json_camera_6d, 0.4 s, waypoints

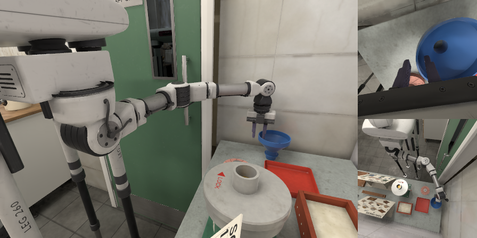R 369 76 834, 6 93 37, 89 12 -43, 30. Base. Camera 513, -5 -92 -38
{"arm": {"position": [0.369, 0.076, 0.834], "rotation": [0.446, -0.360, 0.819, 0.893, 0.116, -0.435], "gripper": 0.030}, "base": [0.000, 0.000, 0.000]}

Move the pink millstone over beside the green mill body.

{"arm": {"position": [0.349, 0.043, 0.805], "rotation": [0.612, -0.329, 0.719, 0.789, 0.183, -0.587], "gripper": 0.064}, "base": [0.000, 0.000, 0.000]}
